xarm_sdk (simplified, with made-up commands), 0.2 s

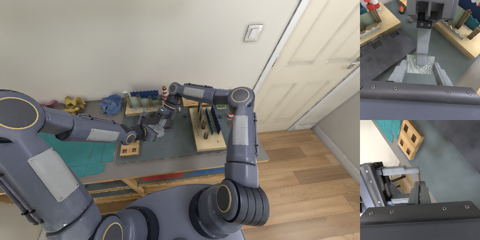R 484 -4 131, -44 54 -71, 45 -56 -70, 2. L 473 11 127, 44 -55 -71, -78 -63 1, 59. Base. Head -13 52. Camera 47 -17 746, 60 -14 -79, -22 -97 0
right.set_servo_cartesian([484.3, -4.1, 131.1, -135.6, 0.1, 39.1])
right.set_gripper_position(15)
left.set_servo_cartesian([473.4, 10.8, 127.4, 179.6, -45.0, -50.7])
left.set_gripper_position(458)
base.move(0.0, 0.0, 0.0)
head.move(-12.9, 52.0)

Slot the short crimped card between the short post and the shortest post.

right.set_servo_cartesian([484.6, -3.8, 131.3, -135.6, 0.1, 39.2])
right.set_gripper_position(0)
left.set_servo_cartesian([473.5, 11.0, 126.7, 179.5, -44.9, -50.6])
left.set_gripper_position(543)
